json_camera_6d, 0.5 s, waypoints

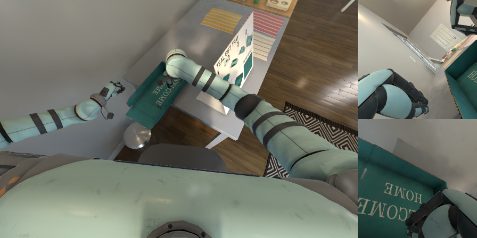R -45 -169 614, 8 52 85, -43 -75 51, 0, tips 11 32 103, 19 40 105, 4 41 105. L -288 -153 609, 28 -25 93, -31 89 33, 0, tips 13 -36 104, 18 -44 106, 4 -41 105. Base. Head 6 63. Camera 1399, -1 -39 -92
{"right": {"position": [-0.045, -0.169, 0.614], "rotation": [-0.900, 0.406, -0.161, -0.428, -0.749, 0.506], "gripper": 0.000, "thumb": [0.011, 0.032, 0.103], "index": [0.019, 0.040, 0.105], "middle": [0.004, 0.041, 0.105]}, "left": {"position": [-0.288, -0.153, 0.609], "rotation": [0.909, 0.377, -0.177, -0.306, 0.893, 0.331], "gripper": 0.000, "thumb": [0.013, -0.036, 0.104], "index": [0.018, -0.044, 0.106], "middle": [0.004, -0.041, 0.105]}, "base": [0.000, 0.000, 0.000], "head": [0.099, 1.100]}

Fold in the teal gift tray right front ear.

{"right": {"position": [-0.058, -0.174, 0.661], "rotation": [-0.902, 0.398, -0.165, -0.421, -0.732, 0.535], "gripper": 0.000, "thumb": [0.013, 0.040, 0.100], "index": [0.018, 0.034, 0.102], "middle": [0.004, 0.037, 0.103]}, "left": {"position": [-0.289, -0.135, 0.639], "rotation": [0.892, 0.416, -0.180, -0.332, 0.870, 0.364], "gripper": 0.000, "thumb": [0.013, -0.040, 0.103], "index": [0.017, -0.041, 0.104], "middle": [0.004, -0.040, 0.105]}, "base": [0.000, 0.000, 0.000], "head": [0.099, 1.099]}
